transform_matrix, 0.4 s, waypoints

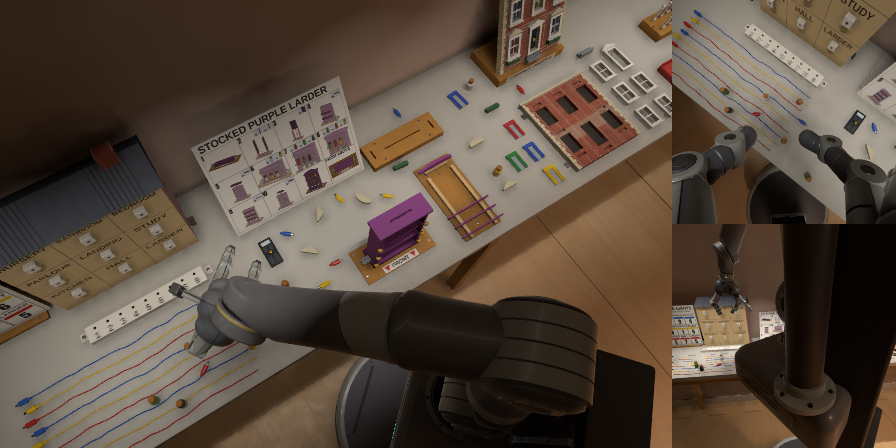R 568 7 345, 44 -3 -90, -10 -99 -1, 45, tips 0 -42 176, 30 125 157, 0 27 178, -30 125 157. Base. Camera 277 131 1300, 12 -37 -92, -95 -31 0
matrix: 0.892 -0.100 0.440 0.568 -0.095 -0.995 -0.034 0.007 0.441 -0.012 -0.897 0.345; gripper: 0.045; thumb: 0.000 -0.042 0.176; index: 0.030 0.125 0.157; middle: 0.000 0.027 0.178; ring: -0.030 0.125 0.157
base: 0.000 0.000 0.000

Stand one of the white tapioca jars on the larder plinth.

matrix: 0.867 -0.004 0.497 0.616 -0.003 -1.000 -0.001 0.058 0.497 -0.001 -0.867 0.344; gripper: 0.024; thumb: 0.000 -0.030 0.175; index: 0.030 0.123 0.159; middle: 0.000 0.014 0.175; ring: -0.030 0.123 0.159
